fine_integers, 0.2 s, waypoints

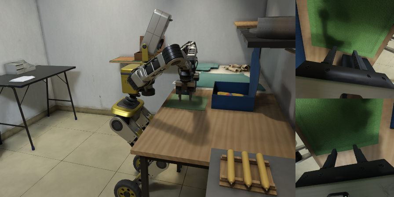R 293 -54 812, 0 0 -100, 100 1 0, 51. L 293 145 812, 0 0 -100, -100 -1 0, 50. Base. Camera 526 -1364 1307, -32 88 -34, 94 33 -4
29316,-5441,81231,-22127,-22268,3,5055,29279,14538,81235,-22325,22094,-49,4956,0,0,0

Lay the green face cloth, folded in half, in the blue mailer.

29092,-5438,79631,-22122,-22266,-3,5055,29056,14541,79635,-22318,22102,-39,4956,-17,0,-1
